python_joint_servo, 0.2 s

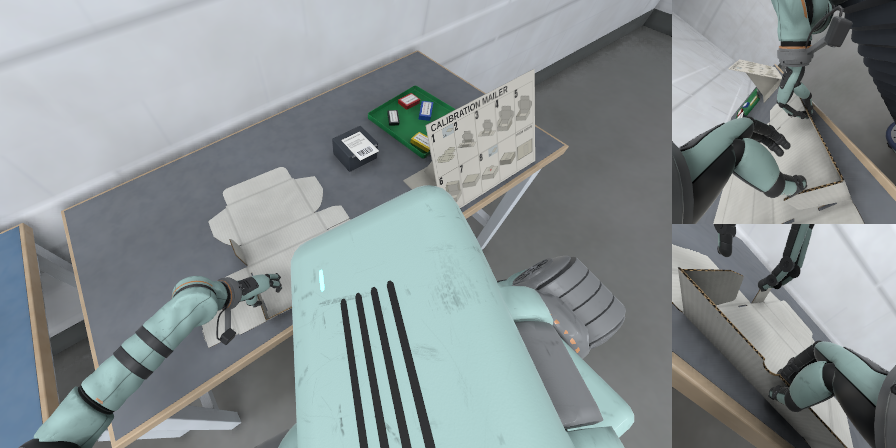R joints 18 13 -55 118 14 -111 94, 359 -18 53, 14 0 -99, 99 0 14, 0, tips 13 31 104, 17 40 104, 4 41 103. L joints 47 61 -58 118 91 -52 -7, 389 110 117, 6 -8 -100, -20 98 -9, 39, tips 13 -14 104, 18 -66 105, 3 -66 105. Torso joints 281. Base. Camera 57 69 842, 49 -23 -84, -49 -87 -5
right.servo_j([0.306, 0.235, -0.964, 2.062, 0.248, -1.929, 1.648])
right.gripper.move(0.000)
right.move_thumb(0.013, 0.031, 0.104)
right.move_index(0.017, 0.040, 0.104)
right.move_middle(0.004, 0.041, 0.103)
left.servo_j([0.813, 1.061, -1.013, 2.067, 1.588, -0.900, -0.121])
left.gripper.move(0.039)
left.move_thumb(0.013, -0.014, 0.104)
left.move_index(0.018, -0.066, 0.105)
left.move_middle(0.003, -0.066, 0.105)
torso.move(0.281)
base.move(0.000, 0.000, 0.000)

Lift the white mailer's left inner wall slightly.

right.servo_j([0.311, 0.242, -0.967, 2.043, 0.246, -1.911, 1.651])
right.move_thumb(0.016, 0.057, 0.090)
right.move_index(0.016, 0.026, 0.096)
right.move_middle(0.004, 0.035, 0.100)
left.servo_j([0.654, 1.196, -0.906, 2.035, 1.717, -0.710, -0.419])
left.gripper.move(0.040)
left.move_thumb(0.013, -0.013, 0.104)
